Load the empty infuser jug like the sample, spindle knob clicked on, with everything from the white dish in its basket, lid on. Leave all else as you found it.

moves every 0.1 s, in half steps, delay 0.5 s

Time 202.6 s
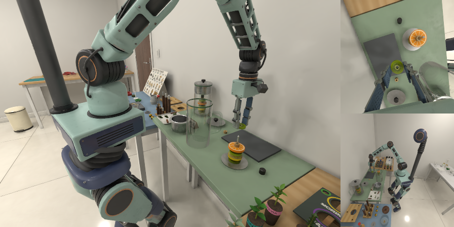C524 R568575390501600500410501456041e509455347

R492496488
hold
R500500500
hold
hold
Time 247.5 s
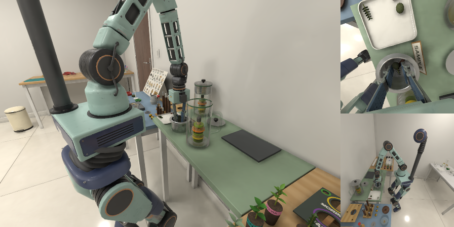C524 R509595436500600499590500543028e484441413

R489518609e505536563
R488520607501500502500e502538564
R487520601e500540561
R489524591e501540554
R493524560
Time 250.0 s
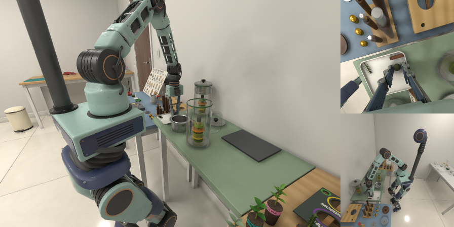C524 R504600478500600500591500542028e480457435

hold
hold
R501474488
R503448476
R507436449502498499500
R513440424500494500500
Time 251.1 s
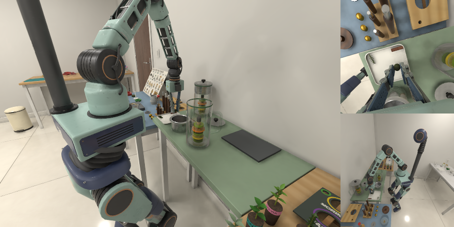C524 R505588468500600501590499544021e478446424

R512492415497494499500
R510508441498496501500
R506518472
R501514493498498501500
R499506498
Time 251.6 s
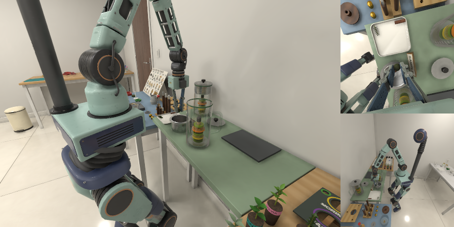C524 R509579442500600501587499549021e477435406

hold
hold
hold
R500518500
R500538500
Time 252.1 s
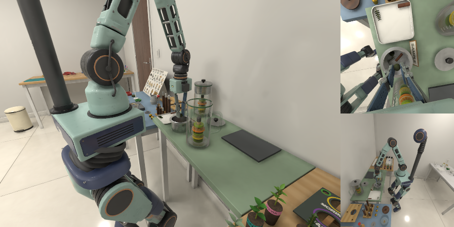C524 R510581433500600500586500551021e480435403

R498552501
R500552500
R500538500
R501518502
R500508500
R500506500500500500507
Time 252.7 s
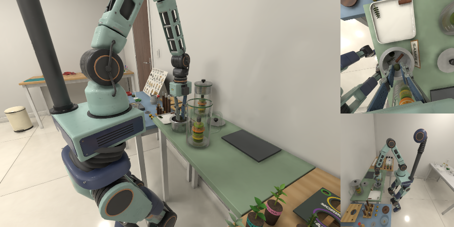C524 R510588433499600500586501551021e484438407

hold
R500502500
hold
hold
hold
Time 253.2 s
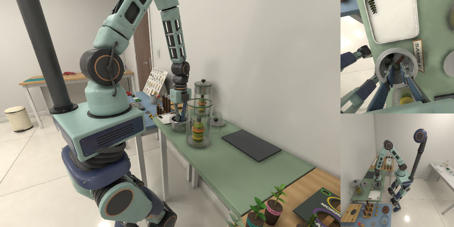C524 R510594433500600500586500551021e487442411

hold
R497476504
R493450508
R482434525
R467438544500498500510
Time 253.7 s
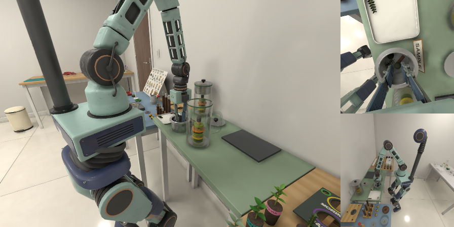C524 R510594433500600500586500551028e488442411

R453462562500496500500
R445490573500494500500
R443508577500494500500
R441516578500494500500e485518546
R442520575500494500500
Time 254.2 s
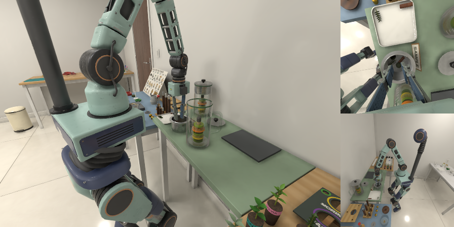C524 R506582439500600500585500552029e478435407

R446524575501494502500
R450530569
R459536552503496501500
R474532532
R488524515502498499500
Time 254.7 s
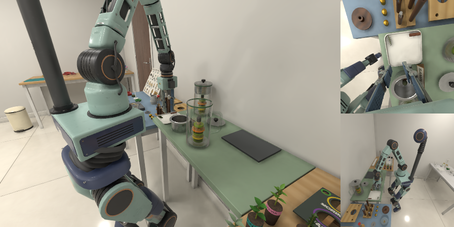C524 R491583459500600499583500556038e471438418

R498514505
hold
hold
hold
hold
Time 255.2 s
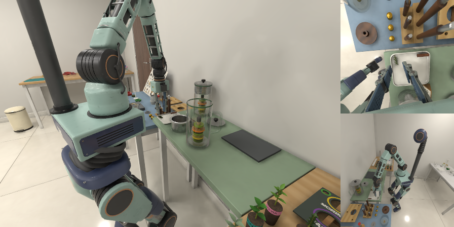C524 R482591471500600500581500559038e468445429

R500500500500500500462
hold
hold
hold
hold
hold
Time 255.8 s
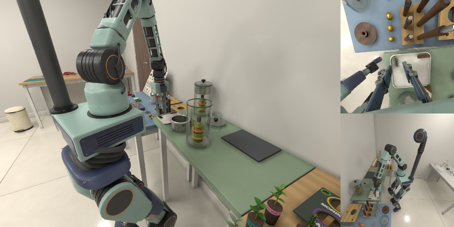C524 R482592471500600500581500559037e468446430

R498508501
R493524504
R490530507
R492526506
R496518505
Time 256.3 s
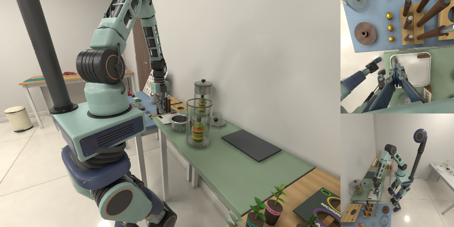C524 R482592471500600500581500559000e468446430

R499516503
R501514497
R504508491
R509506486
R511506483
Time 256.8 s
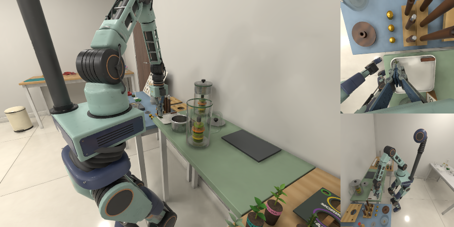C524 R480598472500600500581500559000e468450434

R511504483
R511504483
R507496487498498501500
R504484491498496501500
R502476499500488500540
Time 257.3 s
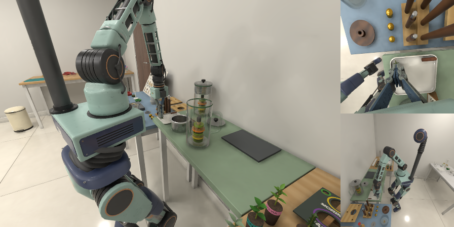C524 R482600471501600500581499559000e469450434

R501482502500474500540
R501494502500466500540
R503498501500464500540
R500496500500464500540
R500496500500464500529
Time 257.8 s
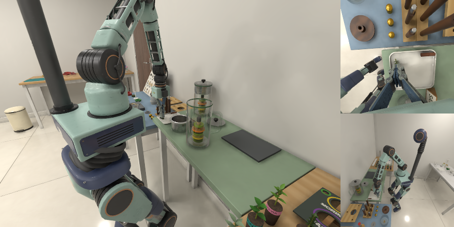C524 R483597468500600500578500563000e470448431

R500496500500464500500e515498490
R500496500500464500500
R500496500500464500500
R500498500500464500500
R503498501500464500500
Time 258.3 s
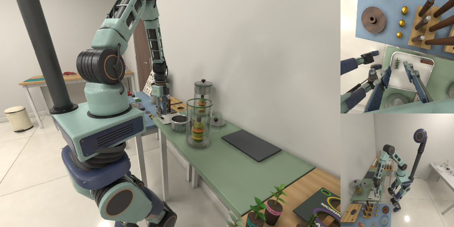C524 R483595468500600500553500585059e473447429

R500496500500464500500
R500496500502464499500
R500496500502464499500
R503496501500464500500
R502496499500464500500e518502491
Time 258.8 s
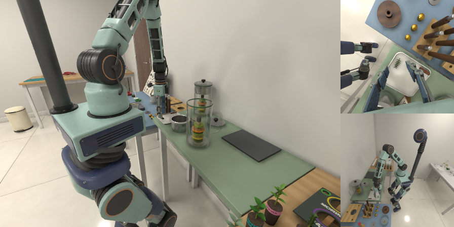C524 R483595468500600500521500598059e477447427

R500498500500464500500
R500498500499464498500
R501496502499464498500
R500496500500464500500
R502496499500466500500
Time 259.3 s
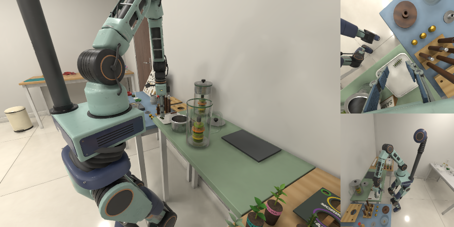C524 R484593468500600500487500599059e480447425

R500498500500464500500
R500498500500472500500
hold
hold
hold
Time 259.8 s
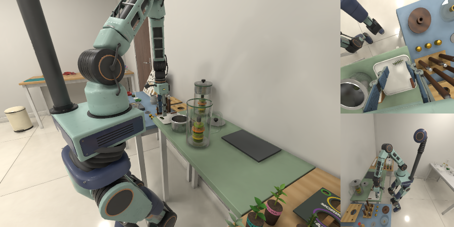C524 R484592468500600500455500589059e483447423

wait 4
R494516505500502500487
R488532508500504500500e504522525
R492532506
R496522502
R498516501
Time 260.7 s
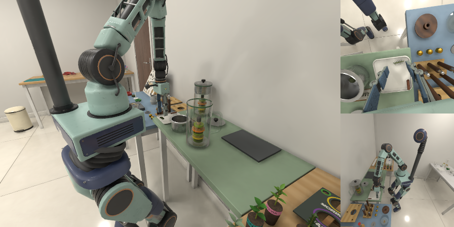C524 R484592468500600500444500583059e484447422

R500512500
R500508500
hold
R500502500
R500502500500500500495
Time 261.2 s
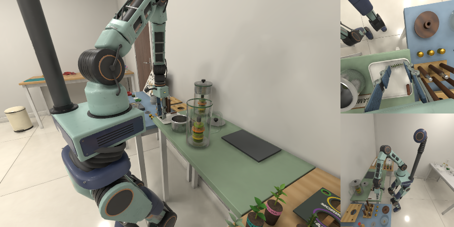C524 R482599469500600500446500584046e484452427

hold
hold
hold
hold
hold
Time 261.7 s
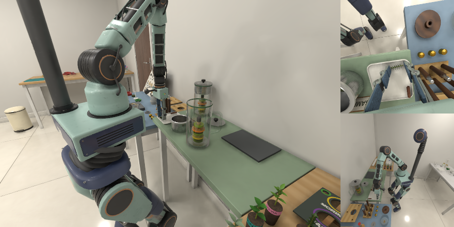C524 R482600469500600500446500584046e484452428

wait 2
R502472499
R505442493
R520424474
R534426458500502500500
R550446436498504501500
R561470421498504501500
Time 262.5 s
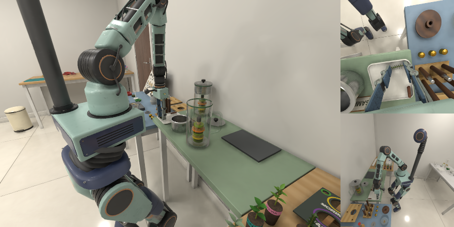C524 R482600469500600500446500584042e484451426

R567488416500506500500
R567498416500506500500
R563500418e524494445
R559500427498504501500e521496449
R542500447e511498465
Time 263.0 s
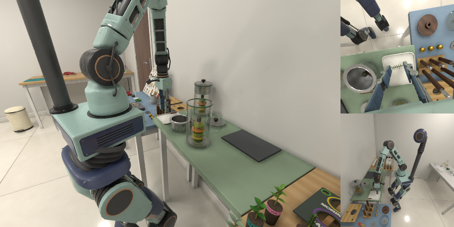C524 R491583458500600500447500585041e485439407

R525500469e504498482
R511500486e502498495
R504500495e500498500
R502500499
hold
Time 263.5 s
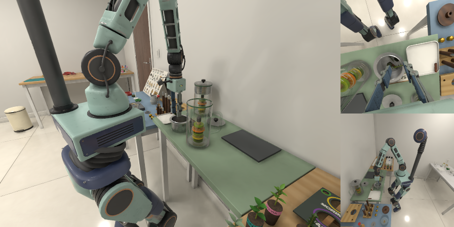C524 R507582437499600501451499587041e489437394

hold
hold
R499528503
R497552504
R497550504
R499532503
